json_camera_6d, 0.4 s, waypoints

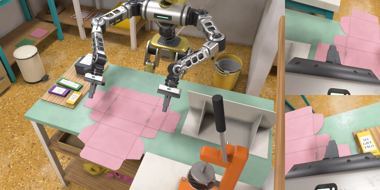R -285 7 1418, -25 97 4, -92 -25 30, 0. L 112 74 1295, -24 97 7, -92 -25 30, 0. Base. Camera 1062, -2 -72 -69
{"right": {"position": [-0.285, 0.007, 1.418], "rotation": [-0.296, -0.036, -0.954, -0.921, -0.254, 0.295], "gripper": 0.000}, "left": {"position": [0.112, 0.074, 1.295], "rotation": [-0.308, -0.005, -0.951, -0.920, -0.255, 0.299], "gripper": 0.000}, "base": [0.000, 0.000, 0.000]}

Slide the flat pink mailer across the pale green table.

{"right": {"position": [-0.294, 0.074, 1.446], "rotation": [-0.290, -0.052, -0.956, -0.921, -0.256, 0.293], "gripper": 0.000}, "left": {"position": [0.094, 0.166, 1.307], "rotation": [-0.302, -0.024, -0.953, -0.920, -0.255, 0.298], "gripper": 0.000}, "base": [0.000, 0.000, 0.000]}
